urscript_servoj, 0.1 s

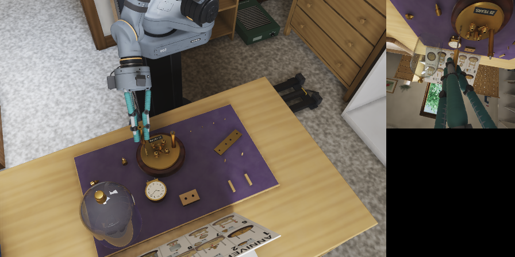R joints -49 116 22 123 81 41 -22, 495 -228 176, 72 -22 -66, -40 64 -66, 21. Torso joints 730. Base. Camera 1005 -293 975, -49 23 -84, 41 91 0
servoj([-0.8473, 2.0202, 0.3905, 2.1399, 1.4175, 0.7186, -0.3818])
rq_move(213)
set_torso([0.730])
set_base([0.000, 0.000, 0.0000])

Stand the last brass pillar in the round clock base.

servoj([-0.8824, 2.0477, 0.4535, 2.1385, 1.5096, 0.7197, -0.4873])
rq_move(255)
